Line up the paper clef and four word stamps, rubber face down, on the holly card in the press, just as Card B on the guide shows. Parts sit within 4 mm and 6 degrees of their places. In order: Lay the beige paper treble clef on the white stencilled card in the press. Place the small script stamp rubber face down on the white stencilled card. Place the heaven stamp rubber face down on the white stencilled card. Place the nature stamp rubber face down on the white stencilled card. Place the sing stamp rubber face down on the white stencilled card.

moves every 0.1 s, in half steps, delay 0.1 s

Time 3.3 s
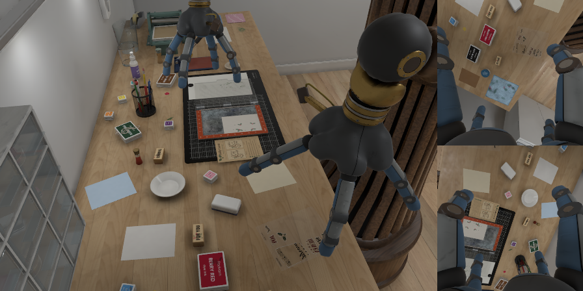C540 R486626481495596474406505534195t500390679i623500674m500609679r377500674e546589581 L547622359486599506518496598195t500610679i646500657m500390679r354500657e655569387

Ri512500490r488500490
hold
Ri502500498r498500498
R500498503t500502500m500499500 Lt500498500m500502500
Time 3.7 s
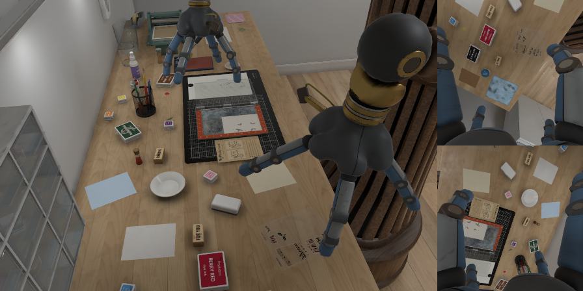C540 R486626481495596474406505534195t500390679i644500659m500609679r356500659e546589581 L547622359486599506518496598195t500610679i646500657m500390679r354500657e655569387

R480500510503504500500t500507500m500493500 L499502512492508507500t500492500m500507500
R455502521507510498500t500512500m500488500 L495506524485516514500t500488500m500512500
R425504531508512496500t500511500m500489500 L490512540475524524500t500489500m500511500
R399504542510514497500t500509500m500489500e426456503 L486516552466532530500t500492500m500511500e559550561
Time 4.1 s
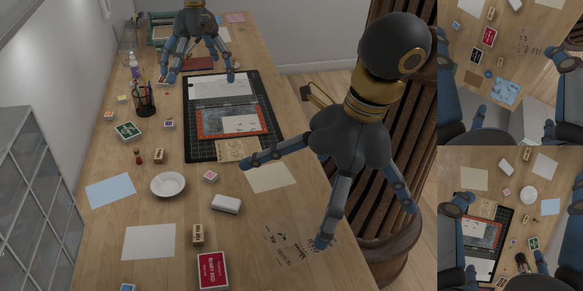C540 R481626483496597476407505537185t500397679i646500657m500602679r354500657e543587581 L546623361482598502524503597185t500602679i646500657m500397679r354500657e658572390

R390504545510516497500t500506500m500489500e422450502 L481520566461536529500t500494500m500511500e557548567
R388504547510516497500t500505500m500489500e425450497 L474524575461536523500t500495500m500511500e545538560
R390504545508514499500t500505500m500489500e430448491 L468528583467538508500t500495500m500511500
R388504544508514499500t500507500m500489500e431446486 L466528587476542489500t500493500m500511500
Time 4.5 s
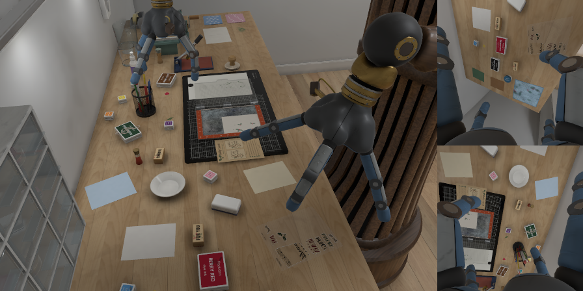C540 R460628491497599483412505547164t500407679i646500657m500590679r354500657e527577581 L542627372462591485542531585164t500593679i646500657m500409679r354500657e670582404

R399504540508514499500t500508500m500489500e437448481 L470526575489538477500t500493500m500511500e438490479
R410504535508512499500t500508500m500489500e447452478 L475522558500530470500t500492500m500511500e419486475
R418504534507512500500t500508500m500489500e451452476 L478518551506526465500t500492500m500512500e407470461
R418502534507512500500t500508500m500489500 L481514546512526464500t500492500m500512500e399458455
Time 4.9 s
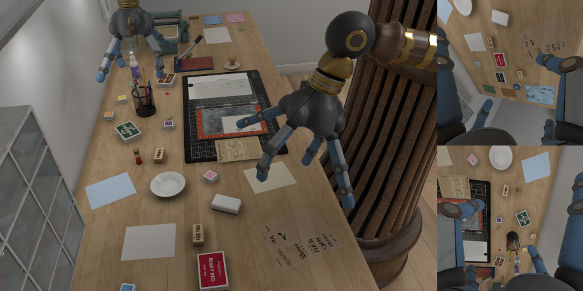C540 R434629501499600491418504557140t500417679i646500657m500576679r354500657e513565578 L534634390468593484570535562140t500584679i646500657m500424679r354500657e660581400

R417502536510512500500t500508500m500488500 L482512541514526463500t500492500m500512500
R425502531508512499500t500508500m500488500 L485508534515524466500t500492500m500512500
R442502525507510500500t500508500m500488500 L489504524512520474500t500492500m500512500
R467498515506508502500t500511500m500487500 L495502514508514486500t500490500m500512500
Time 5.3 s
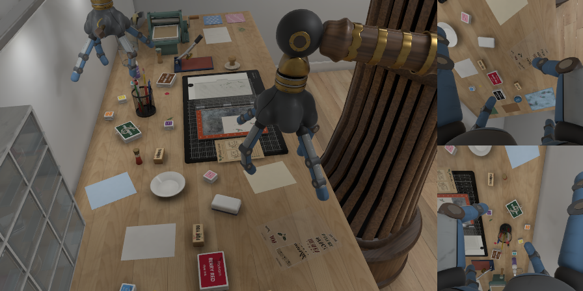C540 R416631509500600497423502564116t500426679i646500657m500562679r354500657e502553570 L530637400493600496587508548116t500574679i646500657m500438679r354500657e639572393

R492496507t500512500m500487500 L502500507504506495500t500488500m500513500
R505496504t500512500m500487495 Lt500488500m500513495
Rt500513499m500487489 Lt500488500m500513490
Rt500513499m500489487 Lt500487500m500511488
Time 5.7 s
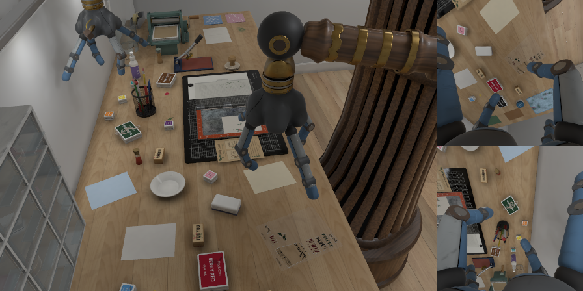C540 R411631511500600500426500567088t500440679i646500657m500547679r354500657e500550567 L529637402500600500591500543088t500560679i646500657m500453678r354500657e634569392

Rt500513497m500488488 Lt500487497m500505493
Rt500511493m500489493 Lt500487492m500504494
Rt500510490m500496497 Lt500488488m500503495
R506496499t500511488m500497499 Lt500490488m500503496
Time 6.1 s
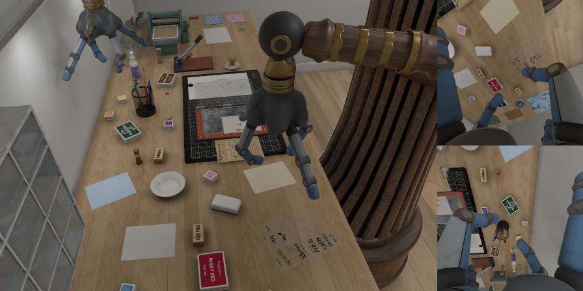C540 R411631511500600500426500567056t500456676i646500657m500532664r354500657e500550567 L529638402500600500590500543061t500544676i646500657m500464667r354500657e634569392

Rt500512491m500498500 Lt500495496i499500501r501500501
R506496502t500506498i499500501m500498499r501500501 Lt500502503i498500502m500501499r503500502
Rt500495504i497500502m500498499r503500502 Lt500501501i499500500r500500501
Rt500496501i499500500m500499500r501500500 Lt500497496i500500499r499500499
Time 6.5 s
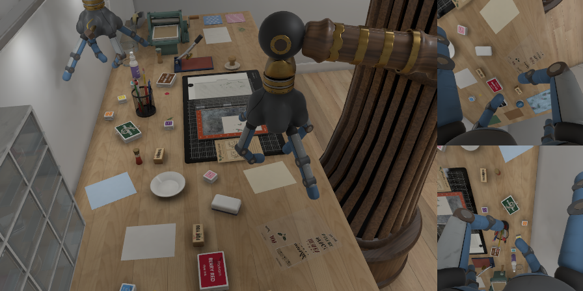C540 R411631511500600500426500567041t500469664i646500657m500529663r354500657e500550568 L529637402500600500590500543049t500535667i646500658m500467663r354500658e634569392

R503500500t500502496i501500499r499500499 L503502500t500499499i500500499m500501500r499500500
R503508500t500506495e493502490 L503510500t500499498i503500497m500500501r499500499e492506497
R503520500e494516491 L503520500t500500499m500501500e492518497
R504530501e494528491 L503530500m500499500e492530497
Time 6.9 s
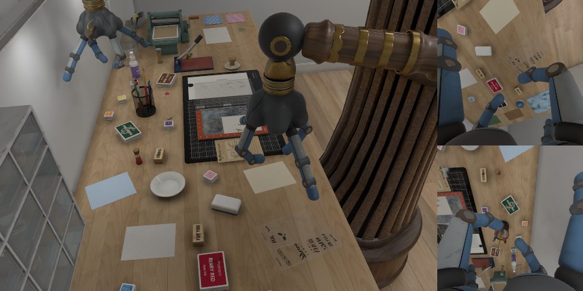C540 R411632511500600500426500567040t500468663i646500657m500528663r354500657e500551568 L529639402500600500590500543048t500535667i641500662m500467663r354500658e634570392

R503536500t500501500i498500502m500498500r502500502e496534489 L503538500t500499499e493536500
R503544500t500502500i500500501m500499500r500500501e495536486 L503548500t500499499e493542502
R504550501e496538485 L503552500e495542504
R504544501m500501500e498536486 L504544501e493540502
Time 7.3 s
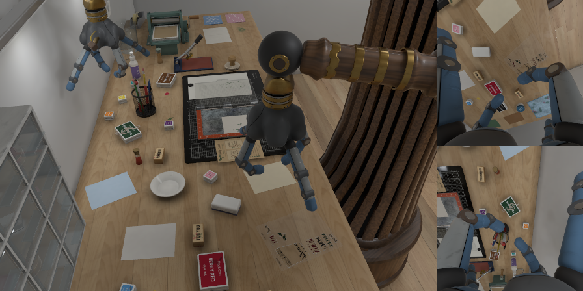C540 R411641511500600500426500567037t500471663i646500658m500527663r354500658e500559567 L529648402500600500590500543048t500534664i641500662m500467663r354500657e634578392

R504536501e497534488 L504538501t500499499e493538500
R504536501e496534489 L503538500e493538500
R504536501e496534489 L503536500e493538500
R503536500e494534488 L503538500e493536500
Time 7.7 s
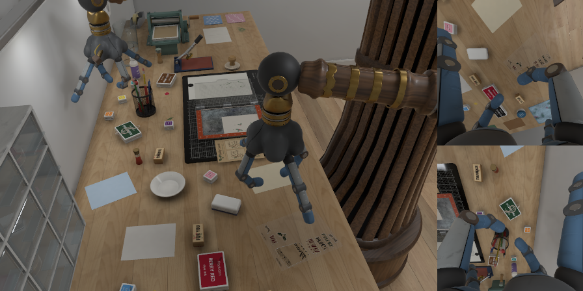C540 R411651511500600500426500567036t500472663i645500659m500528663r355500659e500569567 L529657402500600500590500543047t500533663i641500662m500466663r354500657e634588392

R503534500e494534488 L503538500e494536498
R503536500e496534489 L503538500e493538500
R503540500e497534488 L503540500e493538500
R504538501e496534489 L503538500e493538500
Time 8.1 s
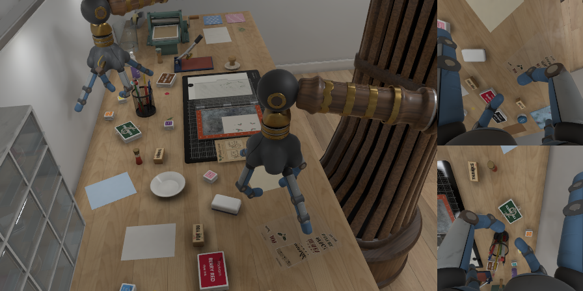C540 R411659511500600500426500567036t500472663i645500659m500528663r355500659e500577567 L529666402500600500590500543047t500533663i641500662m500466663r354500657e634597392

R504536501e496536489 L503538500e493538500
R504536501e496536489 L503540500e493538500
R503538500e496534489 L503540500e493538500
R503538500e496534489 L503538500e494538501
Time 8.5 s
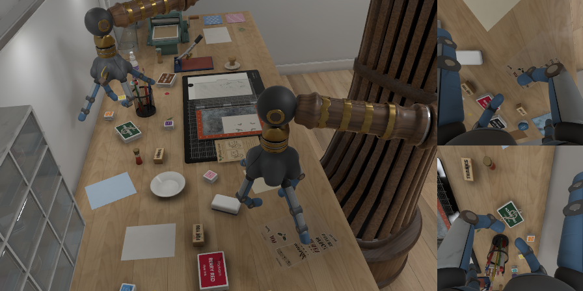C540 R411669511500600500426500567036t500472663i645500659m500528663r355500659e500587567 L529675402500600500590500543047t500533663i641500662m500466663r354500657e634606392

R503536500e496534489 L503536500e494538501
R504536501e496536489 L503538500e493538500
R504538501e496536489 L503540500e493538500
R503538500e496536489 L503540500e493538500
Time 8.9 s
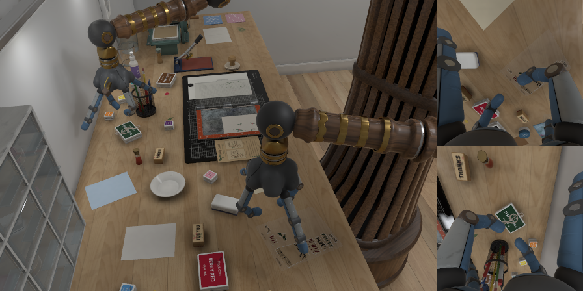C540 R411676511500600500426500567036t500472663i645500659m500528663r355500659e500595567 L529683402500600500590500543047t500533663i641500662m500466663r354500657e634615392

R503532500e494534491 L503534500e494538498
R503522500e495532494 L503524500e494534495
R504512501e496518492 L502512501e492520497
hold
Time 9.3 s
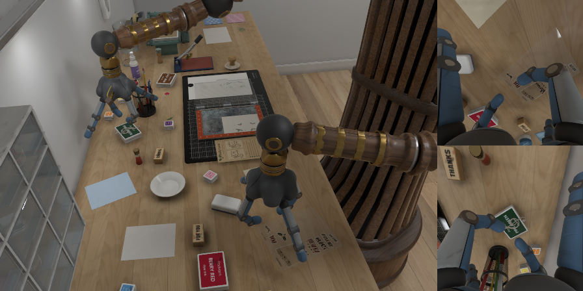C540 R411685511500600500426500567036t500472663i645500659m500528663r355500659e499604568 L529692402500600500590500543047t500533663i641500662m500466663r354500657e634623391

hold
L504502501
hold
hold
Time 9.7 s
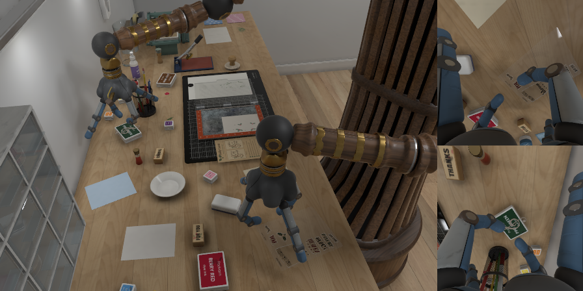C540 R411686511500600500426500567036t500472663i645500659m500528663r355500659e500605568 L530692402500600500590500543047t500533663i641500662m500466663r354500657e634624391

R495510504
R488524509
R487530511
R490530507
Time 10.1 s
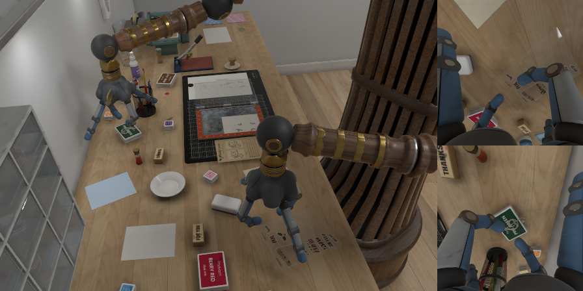C540 R410689512500600500426500567036t500472663i645500659m500528663r355500659e499604566 L530692402500600500590500543047t500533663i641500662m500466663r354500657e634624392

R495530506
R500532503 L503498500
R503528500
R504520501
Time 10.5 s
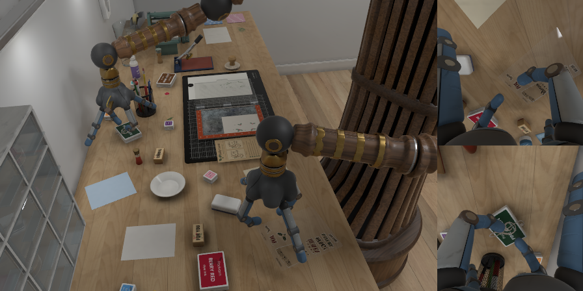C540 R408696513500600500426500567036t500472663i645500659m500528663r355500659e499604562 L530692402500600500590500543047t500533663i641500662m500466663r354500657e634624392

R504514501
R504510498
hold
R504502501
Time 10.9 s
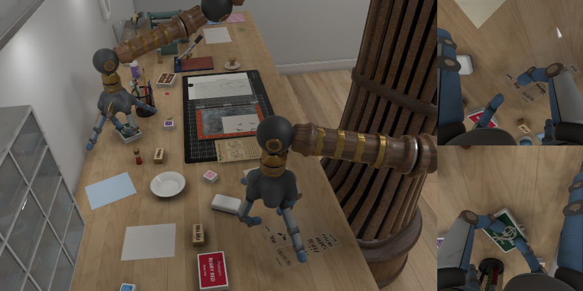C540 R408700513500600500426500567036t500472662i645500659m500528662r355500659e499604559 L530692402500600500590500543047t500533663i641500662m500466663r354500657e634624391

Rt500500501
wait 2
R504500501m501500501
hold
R504498501t500499501
hold
Rt500499501
hold
Rt500502501m500497501
Rt500505500m500495500
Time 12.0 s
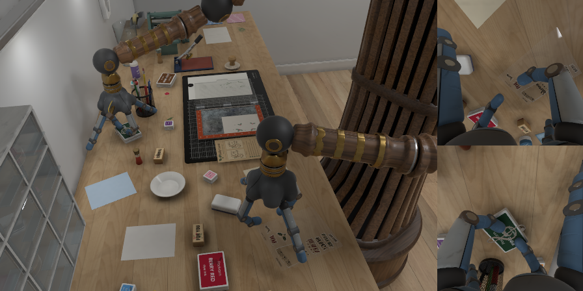C540 R408700513500600500426500567035t500473663i645500659m500527663r355500659e499604560 L530692402500600500590500543047t500533663i641500662m500466663r354500657e634624391

Rm500495500
Rt500502499m500497498
Rt500503498i497500502m500494497r503500502
Ri493500506m500495497r507500506
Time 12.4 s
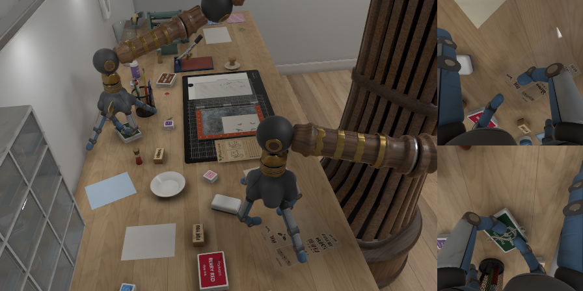C540 R408700513500600500426500567027t500477662i645500659m500523662r355500659e499604560 L530692402500600500590500543047t500533663i641500662m500466663r354500657e634624391

Ri492500507r508500507
Ri494500504r506500504
Ri496500503r504500503
Ri496500503r504500503
Ri494500504r506500504
Ri497500502r503500502
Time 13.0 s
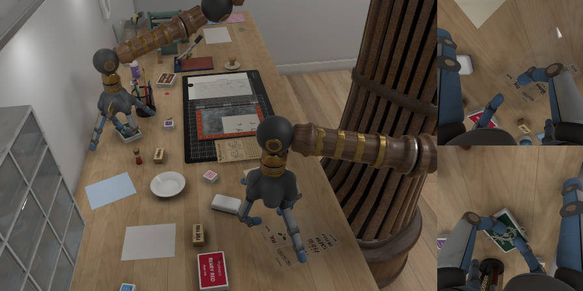C540 R408700513500600500426500567026t500477662i634500667m500523662r366500667e499604560 L530692402500600500590500543047t500533663i641500662m500466663r354500657e634624391

R503492502
R503484502i499500501r501500501
R504474501
R504466498
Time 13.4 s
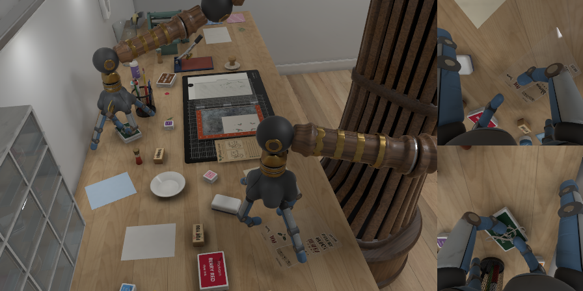C540 R408699513500600500426500567026t500477662i631500670m500523662r369500670e499604561 L530692402500600500590500543047t500533663i641500662m500466663r354500657e634624391

R503460500i502500499r498500499
R503460500
R504474501
hold
